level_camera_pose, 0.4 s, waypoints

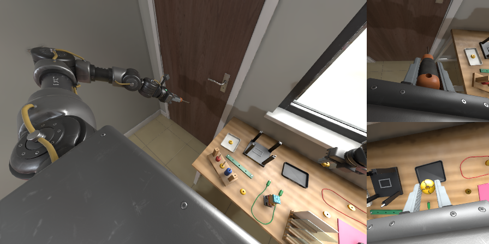R 663 564 200, 16 96 21, 79 0 -61, 29. L -40 495 575, 61 67 42, 56 0 -83, 32. Base. Camera 783, 0 79 62, 100 0 0
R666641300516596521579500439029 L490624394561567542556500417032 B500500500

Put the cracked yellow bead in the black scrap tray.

R666660300516596521579500439024 L490643394561567542556500417000
